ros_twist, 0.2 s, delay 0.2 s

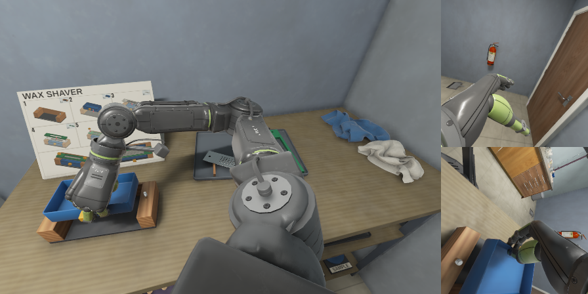R 414 -202 118, 43 4 -90, -34 93 -13, 0, tips 17 40 125, 28 50 125, 6 54 125, -10 43 56, -22 42 51. L 463 259 493, 78 -35 -52, -51 -84 -19, 96, tips 15 12 123, 21 -106 124, 4 -106 125, -13 -107 122, -28 -104 102. Base. Head -67 40. Camera 55 -78 520, 30 -71 -64, -92 -40 0

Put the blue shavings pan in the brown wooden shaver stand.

right_twist: {linear: {x: 0.000, y: -0.001, z: -0.051}, angular: {x: 0.05, y: 0.01, z: 0.00}}
right_gripper: {position: 0.000}
right_thumb: {thumb_x: 0.000, thumb_y: 0.000, thumb_z: 0.000}
right_index: {index_x: 0.000, index_y: 0.000, index_z: 0.000}
right_middle: {middle_x: 0.000, middle_y: 0.000, middle_z: 0.000}
right_ring: {ring_x: 0.000, ring_y: 0.000, ring_z: 0.000}
right_little: {little_x: 0.000, little_y: 0.000, little_z: 0.000}
left_twist: {linear: {x: 0.000, y: 0.000, z: 0.000}, angular: {x: 0.00, y: 0.00, z: 0.00}}
left_gripper: {position: 0.096}
left_thumb: {thumb_x: 0.000, thumb_y: 0.000, thumb_z: 0.000}
left_index: {index_x: 0.000, index_y: 0.000, index_z: 0.000}
left_middle: {middle_x: 0.000, middle_y: 0.000, middle_z: 0.000}
left_ring: {ring_x: 0.000, ring_y: 0.000, ring_z: 0.000}
left_little: {little_x: 0.000, little_y: 0.000, little_z: 0.000}
cmd_vel: {linear: {x: 0.000, y: 0.000}, angular: {z: 0.00}}
head: {pan: 0.00, tilt: 0.00}
